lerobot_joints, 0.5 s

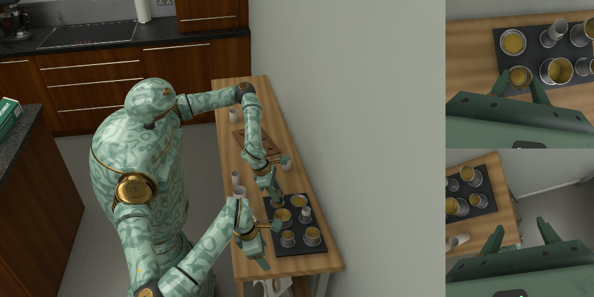R joints 76 68 -55 126 113 -112 -99, 459 -300 160, 35 6 -93, 15 -99 0, 69. L joints 108 20 -110 109 -138 80 64, 507 37 69, 44 -8 -90, -17 -99 0, 44. Torso joints 308. Base. Camera 453 -898 1028, -12 78 -62, 99 10 -6
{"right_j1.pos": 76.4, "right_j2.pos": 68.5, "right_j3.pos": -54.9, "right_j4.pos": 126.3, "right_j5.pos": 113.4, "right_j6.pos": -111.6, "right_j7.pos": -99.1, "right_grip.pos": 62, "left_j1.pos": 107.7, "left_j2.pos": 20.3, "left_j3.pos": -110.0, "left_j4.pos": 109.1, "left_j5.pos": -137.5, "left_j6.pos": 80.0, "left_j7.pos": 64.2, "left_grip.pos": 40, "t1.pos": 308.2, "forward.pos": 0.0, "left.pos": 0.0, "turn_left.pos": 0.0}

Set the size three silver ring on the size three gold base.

{"right_j1.pos": 76.4, "right_j2.pos": 68.5, "right_j3.pos": -54.9, "right_j4.pos": 126.3, "right_j5.pos": 113.4, "right_j6.pos": -111.5, "right_j7.pos": -99.1, "right_grip.pos": 62, "left_j1.pos": 105.5, "left_j2.pos": 19.9, "left_j3.pos": -111.0, "left_j4.pos": 108.6, "left_j5.pos": -139.9, "left_j6.pos": 79.0, "left_j7.pos": 65.6, "left_grip.pos": 31, "t1.pos": 308.3, "forward.pos": 0.0, "left.pos": 0.0, "turn_left.pos": 0.0}
